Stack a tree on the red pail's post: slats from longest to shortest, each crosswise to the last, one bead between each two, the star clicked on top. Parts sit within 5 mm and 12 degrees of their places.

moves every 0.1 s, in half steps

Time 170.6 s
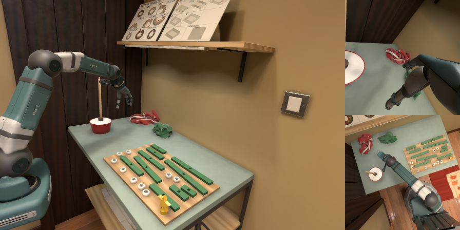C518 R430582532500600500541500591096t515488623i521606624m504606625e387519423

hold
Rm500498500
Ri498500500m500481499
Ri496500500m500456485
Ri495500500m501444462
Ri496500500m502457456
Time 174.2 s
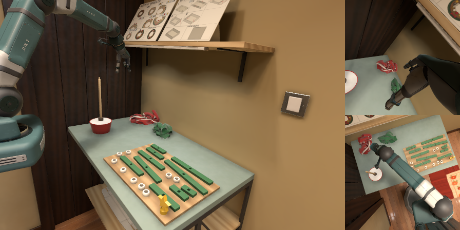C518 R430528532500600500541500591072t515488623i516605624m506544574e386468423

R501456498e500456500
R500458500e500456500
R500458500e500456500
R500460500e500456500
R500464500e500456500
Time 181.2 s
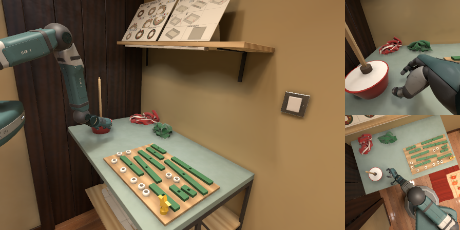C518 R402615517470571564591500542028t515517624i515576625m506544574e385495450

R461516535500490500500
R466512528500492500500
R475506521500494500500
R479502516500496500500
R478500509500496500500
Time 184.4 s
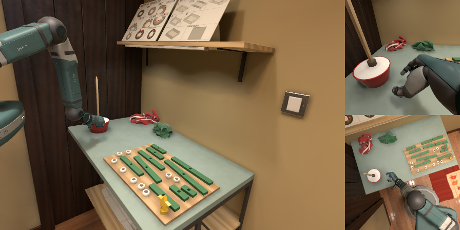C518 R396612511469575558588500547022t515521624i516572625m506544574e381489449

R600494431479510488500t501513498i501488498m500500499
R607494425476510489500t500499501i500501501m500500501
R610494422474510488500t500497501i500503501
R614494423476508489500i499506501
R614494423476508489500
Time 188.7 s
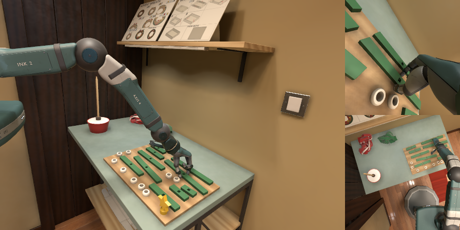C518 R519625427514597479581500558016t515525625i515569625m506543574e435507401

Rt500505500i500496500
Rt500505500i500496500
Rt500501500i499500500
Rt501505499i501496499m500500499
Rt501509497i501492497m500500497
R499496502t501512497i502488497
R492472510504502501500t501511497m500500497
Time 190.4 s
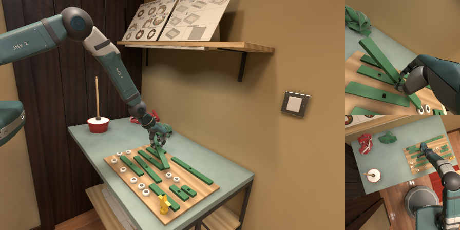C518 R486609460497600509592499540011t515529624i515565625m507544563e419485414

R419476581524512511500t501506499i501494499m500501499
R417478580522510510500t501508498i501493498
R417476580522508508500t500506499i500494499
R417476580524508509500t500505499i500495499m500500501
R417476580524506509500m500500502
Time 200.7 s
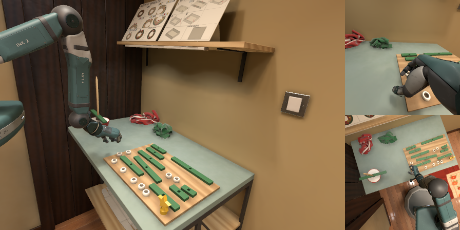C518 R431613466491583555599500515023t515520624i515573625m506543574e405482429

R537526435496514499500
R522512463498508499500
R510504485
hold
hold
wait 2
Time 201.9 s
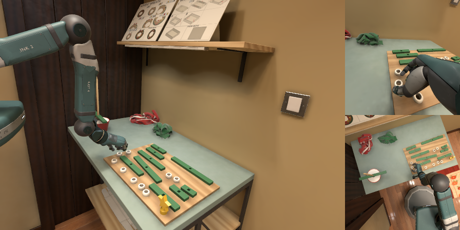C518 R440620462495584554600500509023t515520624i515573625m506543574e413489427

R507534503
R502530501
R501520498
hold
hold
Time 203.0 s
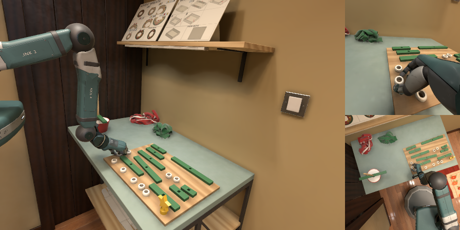C518 R440626462495584554600500509015t516526624i515567626m506543574e415495429

Rt500504500i500495500
Rt500502499i500497499
Rt500506498i501493498m500500498
Rt501511497i502489496m500500497
Rm500500497
R500494500t500508498i500493498m500500497
R497470503t500505499i500496499m500500497
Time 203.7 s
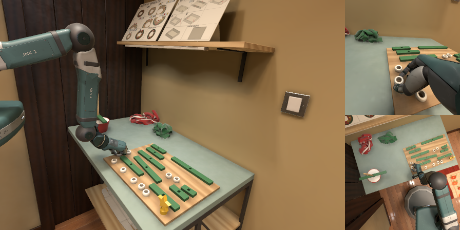C518 R440625462495584554600500509013t515527624i516565625m506543571e415495429

R494444511500496500500m500500497
R480428531500492500500m500500497
R469424550500486500500m500500497
R459422564500482500500
R455422569500482500500t501506499i501494499m500501498
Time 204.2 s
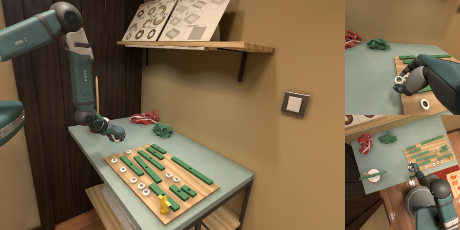C518 R435608471491584554598500518013t515527624i515565625m506543566e404479427

R455422569500482500500t501508499i501493499
R455422571500482500500t501509498i501492498m500501498
R455422571500482500500t500510498i501490498m500501498
R455422571500482500500t500510497i501489497
R453424568500484500500t501511497
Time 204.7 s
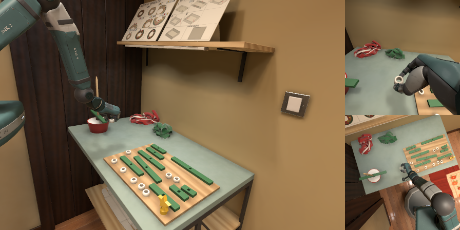C518 R424588488482584551594500533013t515527624i515565625m506545564e388464423

R453424568499484502500i502489497m500500499
R455422571499484502500
R455422571500486500500
R455422569502486501500
R453422568502486501500
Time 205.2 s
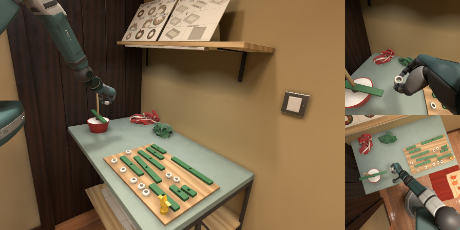C518 R413569505475584548589500545013t516528624i516565625m506545563e377456417

R453422570500486500500
R453422570500486500500
R455424569500486500500
R455422569500488500500
R453422568502488501500
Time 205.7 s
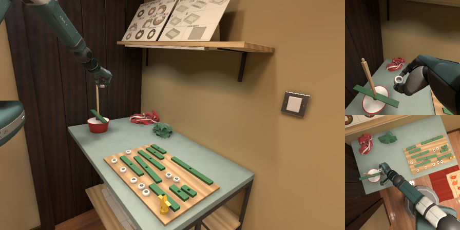C518 R401549523470584545583500555013t516528624i516565625m506545563e370453415

R453426570502488501500
R449442575500488500500
R446462582500486500500
R451486576500488500500
R461504558502492501500
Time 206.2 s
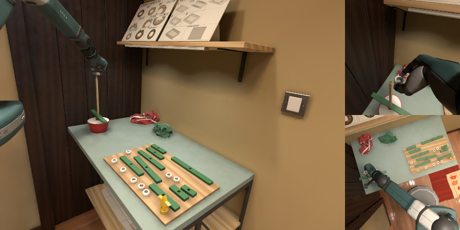C518 R389537542465584541577500564013t516528624i516565625m506545563e367456422

R476506531502496501500
R489502511
Rt501507499i501492498
Rt500504499i500495499m500500501
Rm500500502
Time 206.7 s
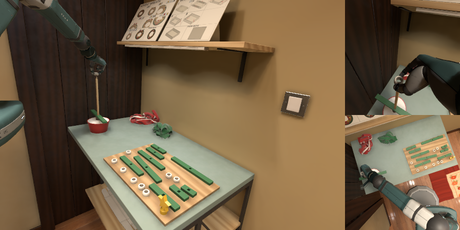C518 R386537546464584541575500566013t516527624i516565625m506545563e367458425

Rm500499502
Rm500499502
hold
hold
R503516497503500499500
R503532497
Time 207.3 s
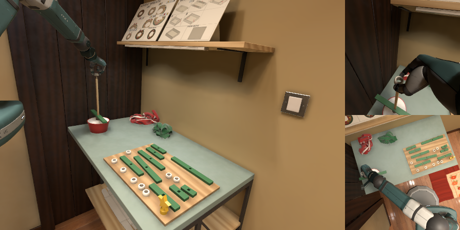C518 R386539545465584542576499566013t516527624i515566626m506544565e367459425

R503544497503500499500
R501546498
R501556498
R500570500
R500592500
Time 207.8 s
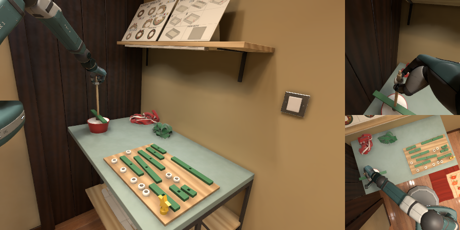C518 R386554546465583542575498566013t516527624i515566626m506544565e368463430

R500606500
R501612498
R501612498
R501614498
R500612500
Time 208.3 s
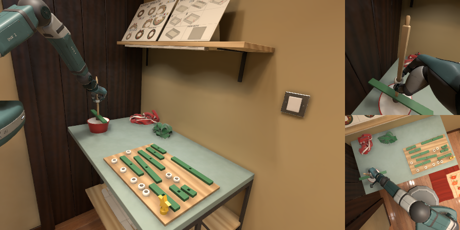C518 R386583545465583542575499566013t515527624i515566626m506544565e371475442

R502606501
R503594499
R503570499
R501546498
R501522498m500500501
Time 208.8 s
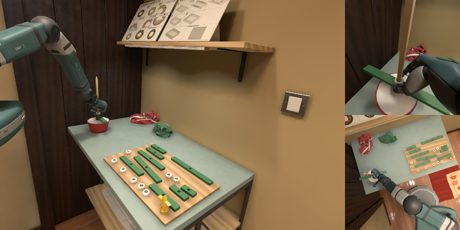C518 R386602546465583542575498566013t516527624i515565626m506544565e373489451

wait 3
Rt500503500i501496499
Rt500501500i500499500
Rt500499500i500501500
Rt500497500i500504500
Rt500495500i500505500
Rt500496500
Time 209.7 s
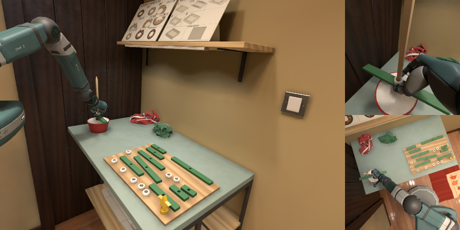C518 R386602545465583542576498566016t515525624i515567626m507544566e373490451

Rt500498500i500503500m500500502
Rm500500505
Rm500500506
Rm500500506
hold
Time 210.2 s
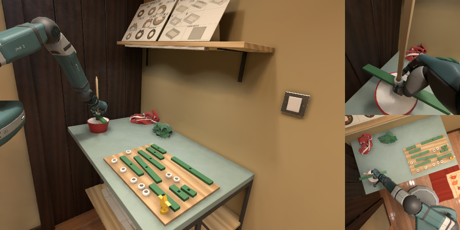C518 R386602545465583542576498566020t515522624i515572626m507544572e373490451

hold
R515484482499504502500t500498500i500501500
R533468463497508501500
R553462445496510499500i500501500
R567472435493510497500
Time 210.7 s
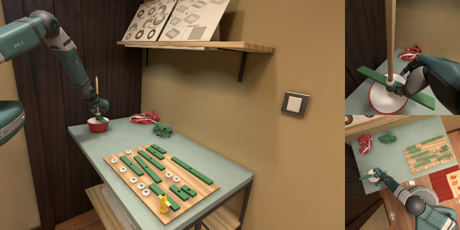C518 R392597539466584543578499562022t515521624i515573626m507544574e375484447

R584492429488508493500
R598506426485506490500
R604514421483506487500
R607516420483504487500
R607516418483504487500
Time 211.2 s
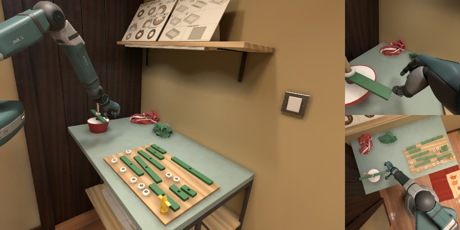C518 R416598520476591534582500558023t515521624i515573626m507544574e386478439

R607516418481504489500
R607516418483502489500
R609516419483502487500
R609516419483500487500
R609516419483500489500
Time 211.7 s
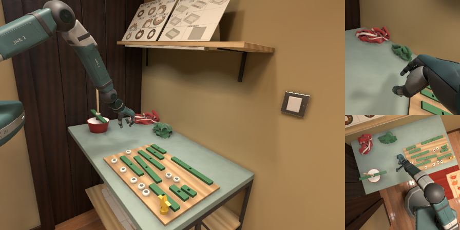C518 R440602501486596522583500556023t515521624i515573626m507544574e399479432

R607516418483500489500
R608516416483498487500
R608518416483496487500
R607516418483496487500
R607516418483496487500
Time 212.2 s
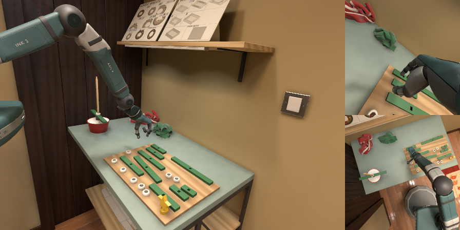C518 R470607478496600505582500557023t515521624i515573626m507544574e411483423

R608516416483496487500
R606518416483494487500
R605516418483494487500
R605516418483494487500
R605518418484494486500
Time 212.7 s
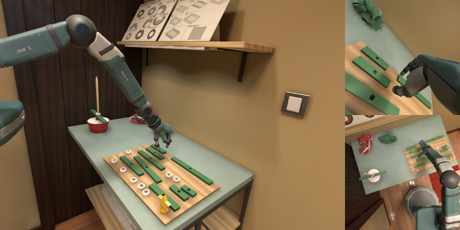C518 R497612458507599491579501561023t515521624i515573626m507544574e423492414

R605518418484494486500
R600516422486494486500
R582512434487494489500
R559510451491496490500
R533504474
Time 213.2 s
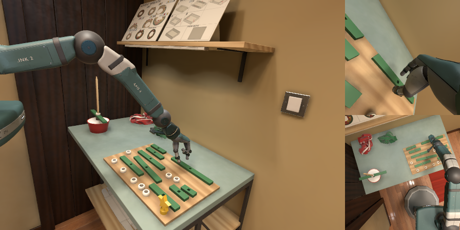C518 R520615440517596480576500565023t515521624i515573626m507544574e432503406

R513502488
hold
hold
hold
hold
hold
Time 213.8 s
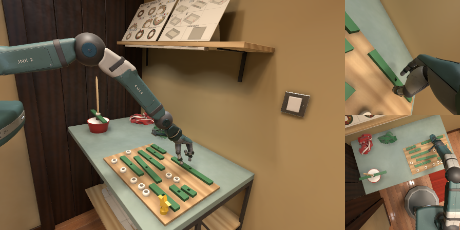C518 R521616438518596479576500565023t515521624i515573626m507544574e432504405

R518510503
R532522506
R533532504500502500500
R520534503
R508534501
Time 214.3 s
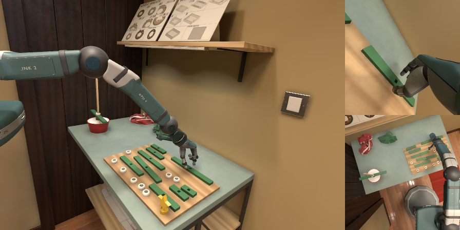C518 R527622439518596479576500565023t515521624i515573626m507544574e435513406

R502532501
R500520500
R500508500500500500500
hold
hold
Rt500505500i500494500
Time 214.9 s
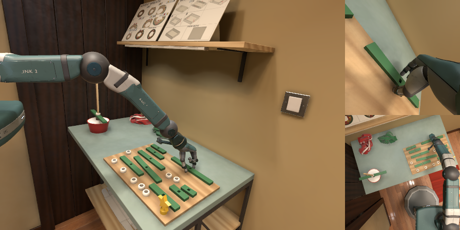C518 R527626439518596479576500565023t515521624i515573626m507544574e435517406

hold
Ri500494500
Rt500504500i500494500
Rt500504500i500496500
Ri500499499
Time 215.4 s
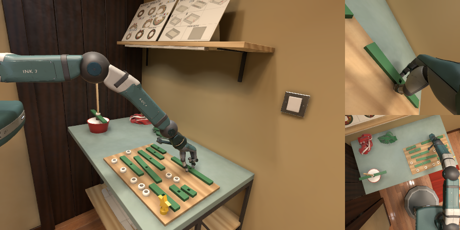C518 R527625439518596479576500565014t515526624i515566626m507544574e435517406

Rt500504500
Rt500502500i500493499
Rt500506499i501488498m500500498
R500500500t501510497i502484496m500500497
R498500499498498499500t501511497i502486496m500500497
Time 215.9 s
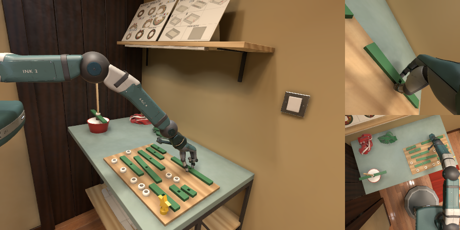C518 R527625439518596479576500565011t515527624i515563625m507544572e435517406

R498500499495492496500t501513496m500500497
R497502501489484489500m500500497
R497502503487476484500m500500497
R495502502484474481500
R495502502482474480500t501512497m500500497
